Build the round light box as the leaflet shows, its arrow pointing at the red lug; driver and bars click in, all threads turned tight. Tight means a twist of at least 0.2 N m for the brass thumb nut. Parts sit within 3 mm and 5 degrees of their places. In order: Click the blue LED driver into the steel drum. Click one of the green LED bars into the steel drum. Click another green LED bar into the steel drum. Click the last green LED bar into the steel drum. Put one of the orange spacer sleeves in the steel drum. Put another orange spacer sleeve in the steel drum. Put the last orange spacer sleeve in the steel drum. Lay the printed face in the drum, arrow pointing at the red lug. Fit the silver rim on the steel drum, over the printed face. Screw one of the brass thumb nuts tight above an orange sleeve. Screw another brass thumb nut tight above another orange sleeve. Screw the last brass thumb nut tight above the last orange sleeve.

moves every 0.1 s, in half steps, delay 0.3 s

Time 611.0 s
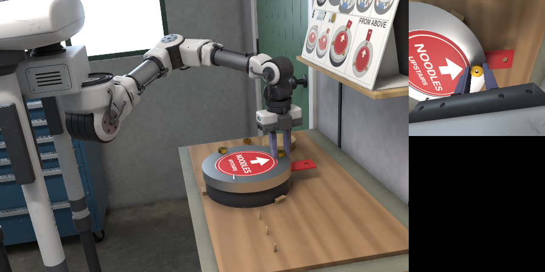C521 R542620515500600500597500526026e472553574

R500500500500618500500e504526505
R500500500500620500500
R500500500502620501500e502522505
R500500500502618501500
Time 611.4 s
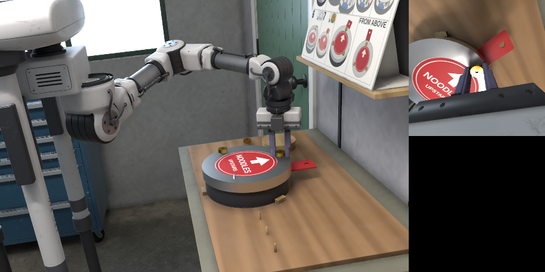C521 R542620515500600499592499461026e473557575

R500500500500618500500e504520502
R500500500500618500500
R500500500500618500500e504518500
R500500500500620500500
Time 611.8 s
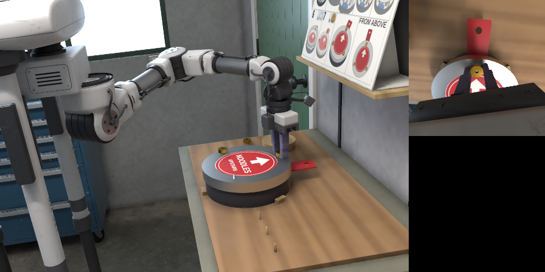C521 R542620515500600499529499404026e473562576

R500500500500620500500e505516498
R500500500502618501500
R500500500502618501500e502512501
R500500500500618500500
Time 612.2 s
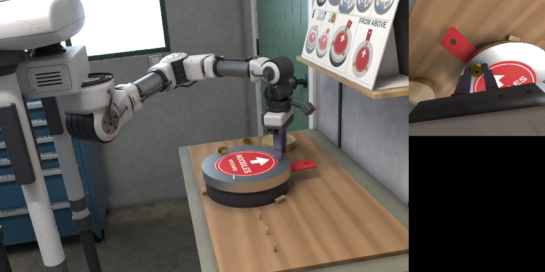C521 R542620515500600499445499416026e474567576

R500500500500620500500e503510499
R500500500500620500500
R500500500500618500500e503512499
R500500500500618500500
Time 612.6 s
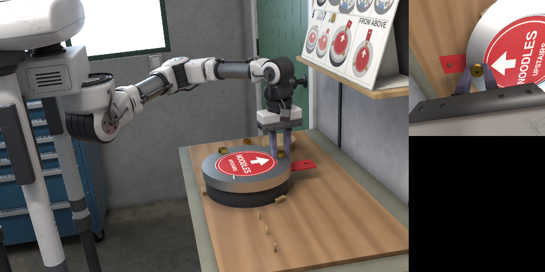C521 R542620515499600500401499487026e475570576

R500500500500618500500e504506497
R500500500502620501500
R500500500502620501500
R500500500502618501500e499510502
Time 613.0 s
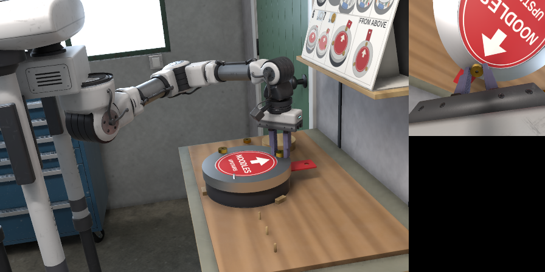C521 R542621515500600500427500568026e475573576

R500500500499610502500
R500500500499570502500
R500500500500526500500
hold
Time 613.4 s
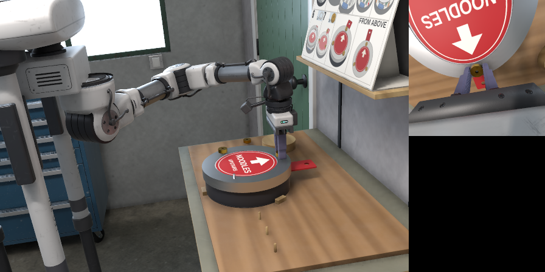C521 R542621515500600500504499600026e475575576

hold
R500500500500500500510
R500500500500500500507
hold
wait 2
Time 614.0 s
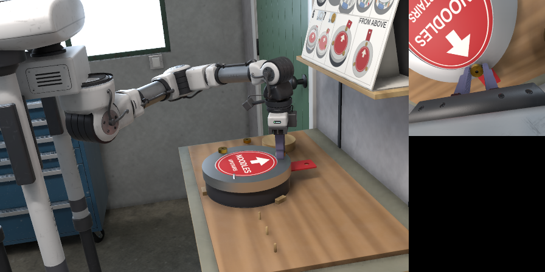C521 R542621515500600500525500597026e475576576

hold
R500500500500474500500e501488498
R500500500500428500500
R499498502500394500500
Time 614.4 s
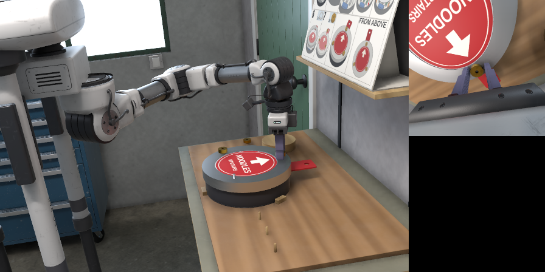C521 R542621515500600500525500597033e475576576

R498500499500384500500e500492500
R498500499500382500500e497482501
R500500500500382500500
R500500500500380500500e497488501
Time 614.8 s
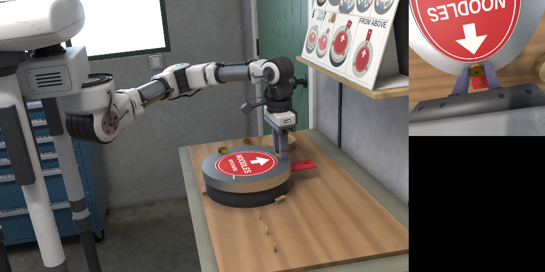C521 R542620515500600500470500595033e475575576

R500500500500380500500
R500500500500382500500e497488501
R500500500500382500500
R500500500500382500500e498482499
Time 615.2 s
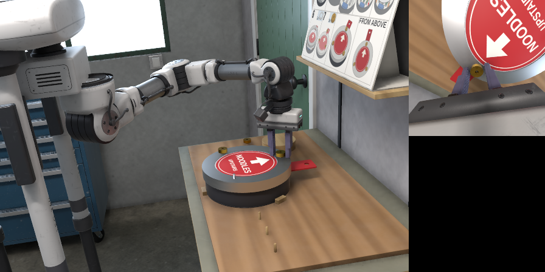C521 R541620515499600500408499538033e475572576

R500500500500382500500
R500500500500382500500e495482502
R500500500500380500500
R500500500500380500500e496482500
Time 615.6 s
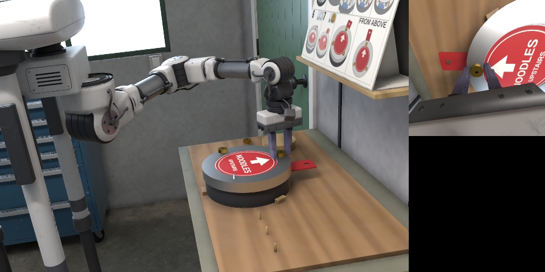C521 R541620515499600500411499454033e475569576

R500500500500382500500
R500500500500382500500e496480500
R500500500501382498500
R500500500501382498500e496480498
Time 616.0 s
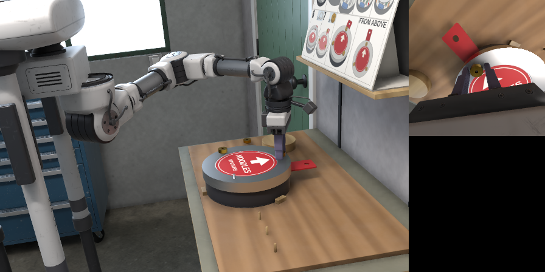C521 R541621515499600499478499402033e474566576

R500500500500382500500e495474497
R500498500498380499500
R502498501498380499500e495476497
R500500500498382499500
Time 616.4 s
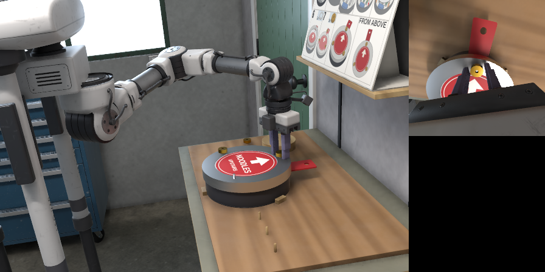C521 R541621515500600500560500420033e473562575

R500500500500382500500e497472494
R500500500500408500487
R500500500500454500500
hold
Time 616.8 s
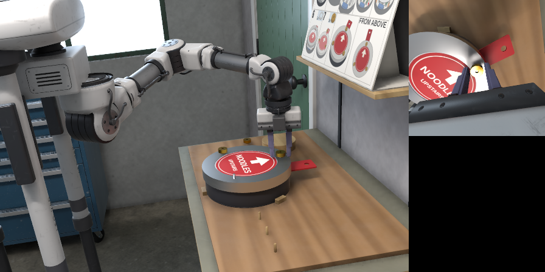C521 R542620515501600500600499495033e473557575

hold
hold
R500500500500500500500
R500500500500526500500
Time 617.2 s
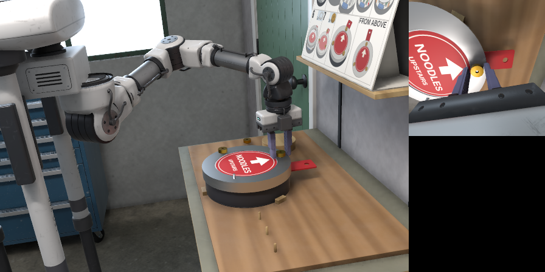C521 R542620515500600500596500526027e472554574

R500500500500572500500e500512504
R500500500500606500500
R500500500500616500500
R500500500500618500500e504528505
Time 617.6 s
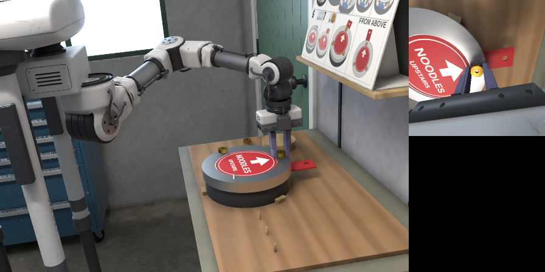C521 R542620515500600500599500513026e472554574

R500500500502620501500
R500500500502620501500e504518502
R500500500500618500500
R500500500500618500500e504516500
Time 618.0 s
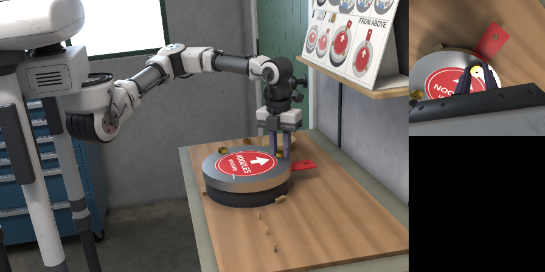C521 R542621515500600499575499434026e473560575

R500500500500618500500
R500500500500618500500
R500500500502620501500e504518500
R500500500502620501500
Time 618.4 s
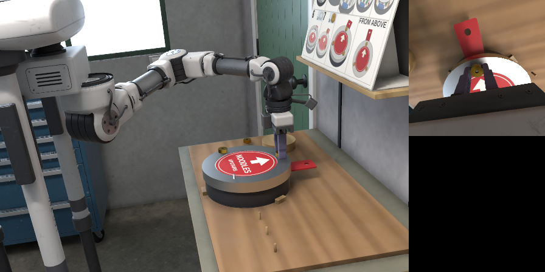C521 R542621515500600499497499400026e474564576

R500500500500618500500e503510499
R500500500500618500500
R500500500500618500500
R500498500500620500500e503510499
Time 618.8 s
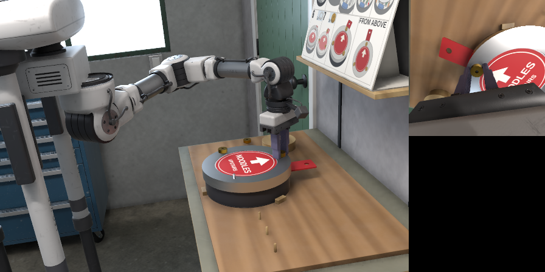C521 R542621515499600500421499438026e474568576

R500498500500620500500
R500498500500618500500e503510499
R500498500500618500500
R500498500502618501500e503510499
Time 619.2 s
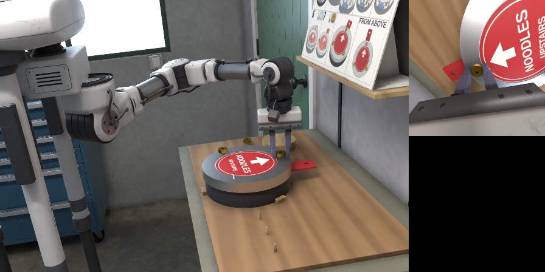C521 R542621515499600500402499521026e475571576

R500498500502620501500e504504497
R500498500500620500500
R500498500500618500500e500506500
R500498500500592500510
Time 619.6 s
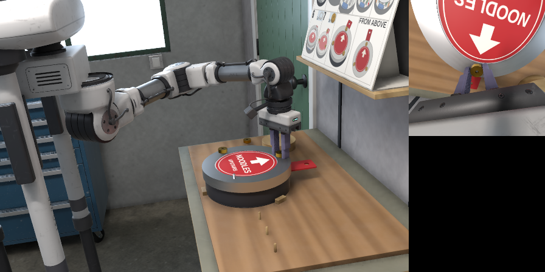C521 R542621515500600501452499588026e475574576

R500498500500546500508
hold
hold
R500500500500474500500
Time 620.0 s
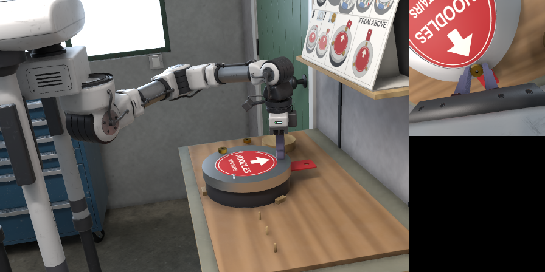C521 R542621515500600500524500597026e475575576

R500502500500428500500e500494500
R500502500500394500500
R500500500500382500500e501486498
R498500499500382500500
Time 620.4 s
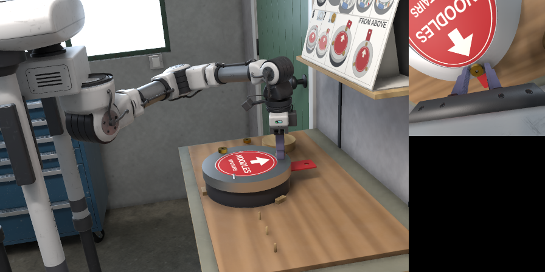C521 R542620515500600500512500599034e475576576

R500500500500382500500e497486501
R500500500498382499500
R499500502500382500500e497488501
R498500499500382500500
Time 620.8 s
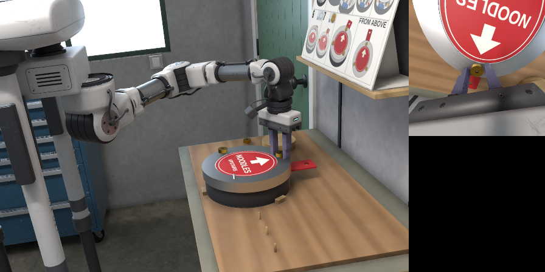C521 R541620515499600501433499574034e475574576

R500500500500380500500e497486501
R500500500500380500500
R500498500500382500500e498482499
R500500500500382500500
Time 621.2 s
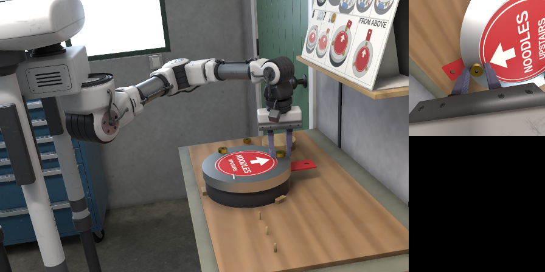C521 R541621515499600500400499496034e475571576

R500500500500382500500e495484502
R500500500500382500500e496480500
R500500500500382500500
R500500500501380498500e496482500
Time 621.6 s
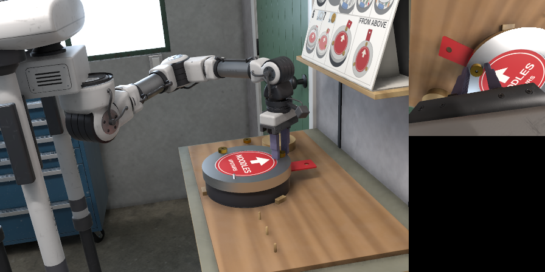C521 R541620515499600500439499421034e474568576

R500500500501380498500e493476501
R500500500498382499500
R500500500498382499500e497478496
R502500501500382500500
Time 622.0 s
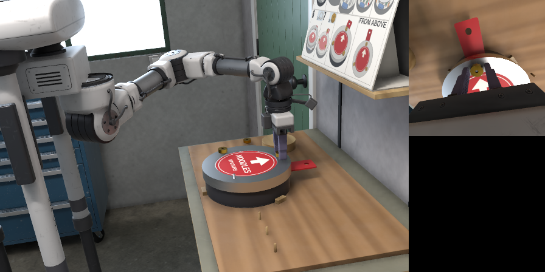C521 R541620515500600500522500402034e474565576

R500498500500382500500e498474495
R500500500498382499500
R500500500498380499500e497472494
R500500500500406500500
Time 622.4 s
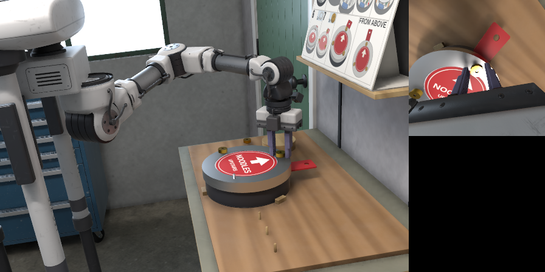C521 R542620515500600500588500453034e473560575

R500500500500454500500
hold
hold
hold
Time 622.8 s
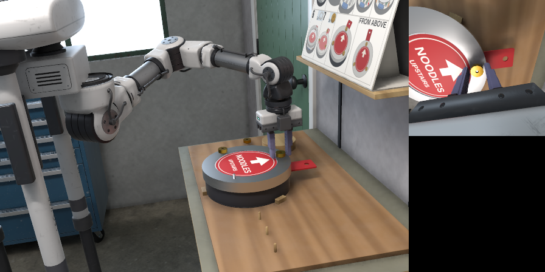C521 R542620515500600500597500525034e473554574

R500500500500500500479
hold
hold
hold
hold
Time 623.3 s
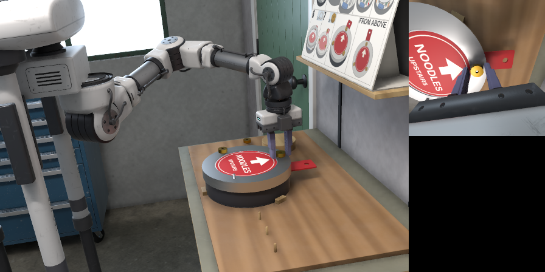C521 R542621515500600500596500527034e472554574

hold
R500500500500526500500
R500500500500574500500e500514504
R500500500500606500500
R500498500500618500500e502524505
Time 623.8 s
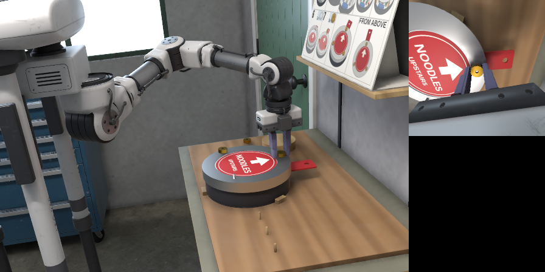C521 R542621515500600500596500527025e472554574

R500498500500620500500
R498498499500620500500e503522504
R498498499500618500500
R498498499500620500500e504520502
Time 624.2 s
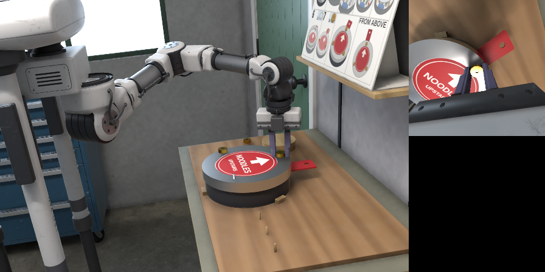C521 R542621515500600499592499461025e473559575

R498498499502620501500
R498498499502620501500e504516500
R498498499500620500500
R498498499500620500500e502512501
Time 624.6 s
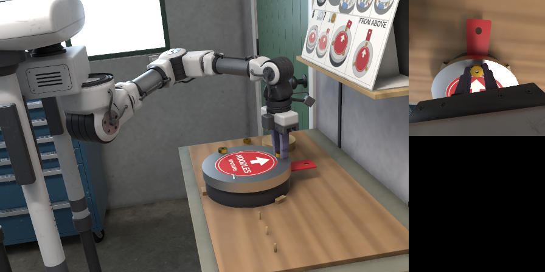C521 R542621515500600499528499404025e473564576

R497498501500620500500
R497498501502620501500
R499498502502618501500e506510497
R500498500500618500500
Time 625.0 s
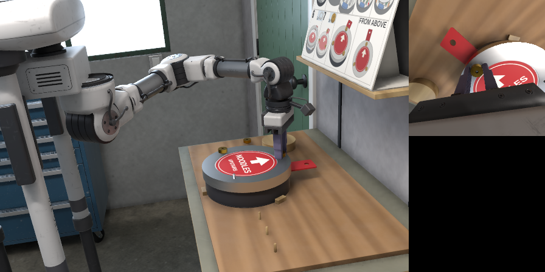C521 R542621515500600499444499417025e474568576

R500498500500620500500e503512499
R500498500500620500500
R500498500500620500500e504506497
R500498500502620501500
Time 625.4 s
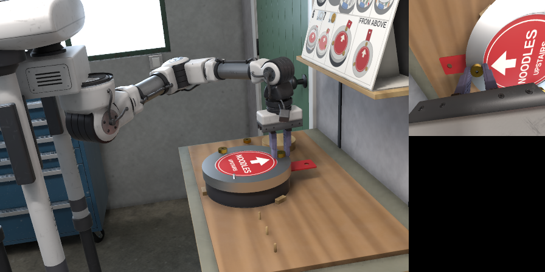C521 R542621515499600500401499490025e475571576

R500498500502620501500
R500498500500620500500e499510502
R500498500500620500500
R500498500500622500500e500504500
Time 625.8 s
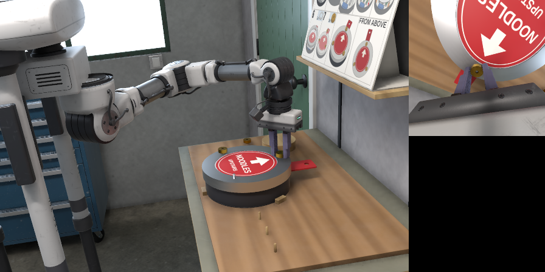C521 R542621515500600500429499570025e475573576

R500498500502596501500
R500498500502550501500
hold
hold
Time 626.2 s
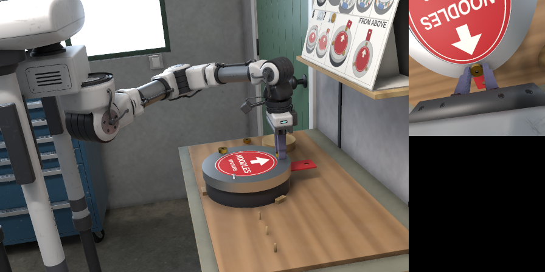C521 R542621515500600500507500600027e475575576

hold
R500500500500522500500
R500500500500542500500
R500500500500534500500
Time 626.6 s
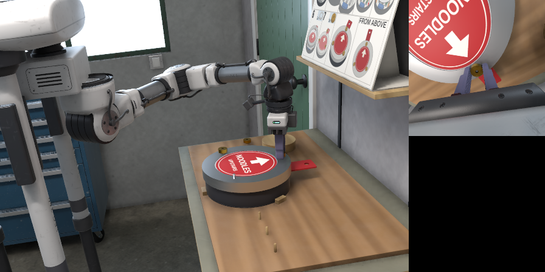C521 R542621515500600501529499596025e476576576

hold
hold
R500500500500502500510
R500500500500502500509
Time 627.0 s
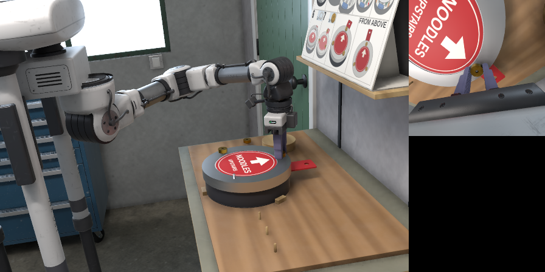C521 R542621515500600500546500589026e476577576

hold
hold
R499496502
R498474504
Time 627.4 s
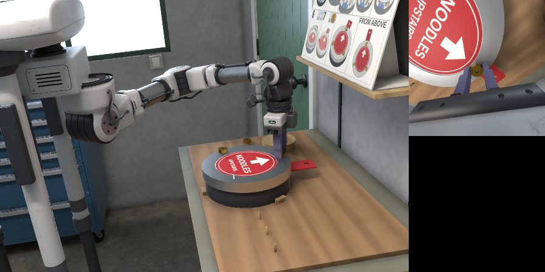C521 R542621515500600500547500588034e476577576

R497454514500494500506e495470502
R490456552500478500500e470472518
R480472590500462500500e442488534
R476488610500452500500e420472541
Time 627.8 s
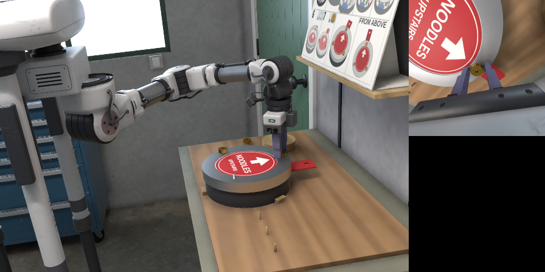C521 R541618516500600500547500588035e475576576

R476498614500450500500e419464535
R475500616500450500500e422476530
R475500616500450500500e429492525
R475500616500450500500e437500520
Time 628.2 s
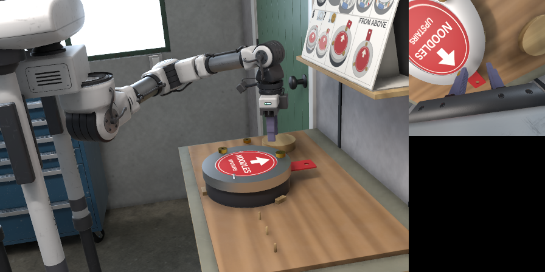C521 R538612532500600500525500597041e464570582

R475500616502450501500e443502516
R475500616502450501500e449504513
R476506614500450500500e456502510
R478522607500454500500e461510508
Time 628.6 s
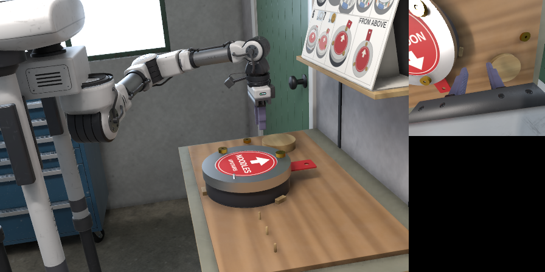C521 R533612556500600500487500599041e449567587

R480540594502460501500e467518507
R485560569502470501500e477526505
R490572543501480498500
R496568520
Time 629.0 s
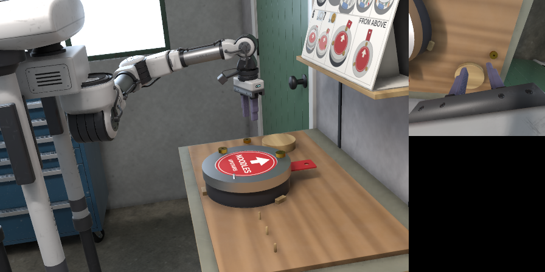C521 R528614581500600500453500588041e439569590

R498556508500498500500
R499532502
hold
hold
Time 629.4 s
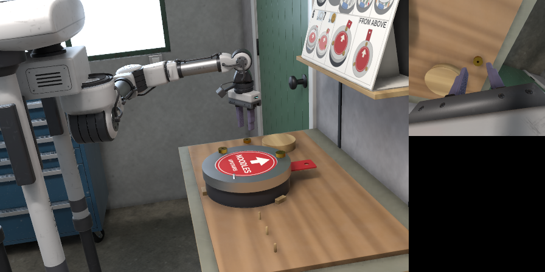C521 R526627591500600500439500579041e435576591

hold
R502516501502498501500
R502532501
R502538501500500500500e496514500
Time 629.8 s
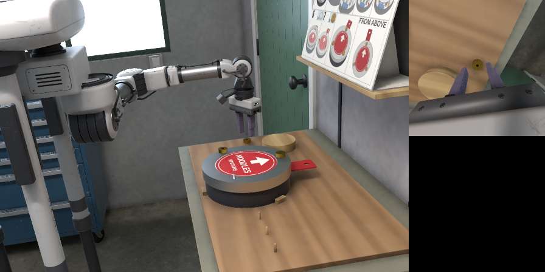C521 R526631592500600500439500579041e435578591

R500532500e500510500
R500520500
hold
hold
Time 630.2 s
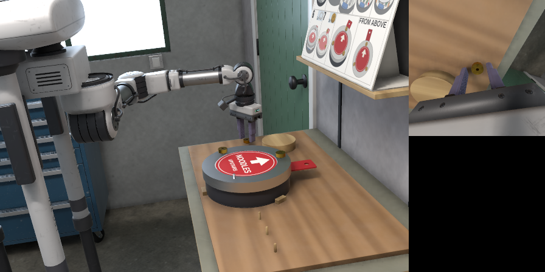C521 R526637592500600501439499579041e435580591

R500498500500500500460
hold
hold
hold
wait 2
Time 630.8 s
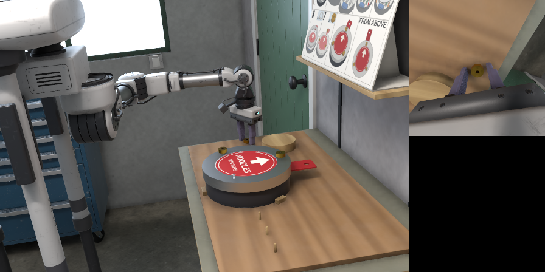C521 R526639592499600501439499579041e435581591

hold
hold
R498474499500498500500
R498444495500492500500
R496420475501470498500e496458500
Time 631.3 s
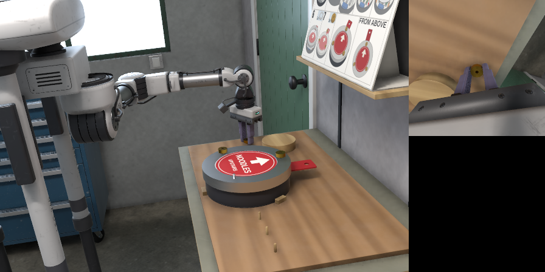C521 R526639592499600501439499579025e435581591

R493416450500444500500e494450499
R487438429500418500500e494462499
R485466412498402499500e494476499
R483484406498394499500e498486499
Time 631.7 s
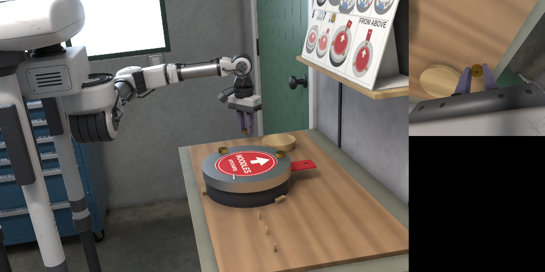C521 R525627588500600501427499569025e435576591

R484486404498390499500e506478497
R484488404498390499500e509474496
R484490404497390501500e515472494
R484490404497390501500e520470493
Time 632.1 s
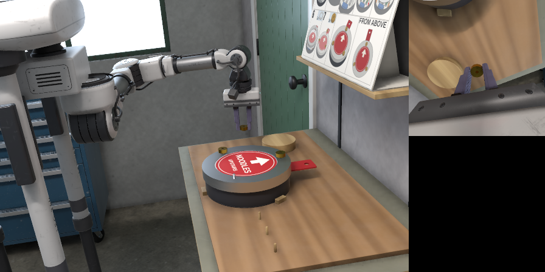C521 R522619570500600501400500504025e434570591

R483490406498390499500e521466491
R484488404498390499500e525462488
R484488404497390501500e531458485
R486488405497390501500e536452481
